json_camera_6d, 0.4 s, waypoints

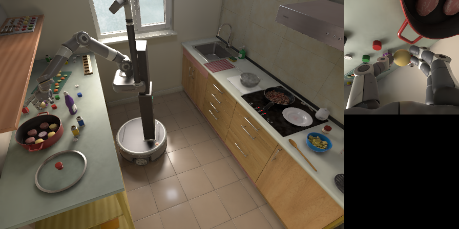R -990 -83 1516, -52 52 68, -55 40 -73, 44, tips 0 -33 176, 30 28 177, 0 34 178, -30 101 173. Base. Camera 1122, 0 -73 -68
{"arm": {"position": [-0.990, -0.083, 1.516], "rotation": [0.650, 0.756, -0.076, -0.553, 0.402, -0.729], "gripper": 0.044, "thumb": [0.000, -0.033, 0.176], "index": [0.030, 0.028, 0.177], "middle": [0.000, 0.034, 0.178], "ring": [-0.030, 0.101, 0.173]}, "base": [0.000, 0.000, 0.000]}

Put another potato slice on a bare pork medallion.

{"arm": {"position": [-0.971, 0.008, 1.434], "rotation": [0.639, 0.768, 0.043, -0.620, 0.547, -0.562], "gripper": 0.029, "thumb": [0.000, -0.030, 0.175], "index": [0.030, 0.028, 0.177], "middle": [0.000, 0.028, 0.177], "ring": [-0.030, 0.100, 0.173]}, "base": [0.000, 0.000, 0.000]}
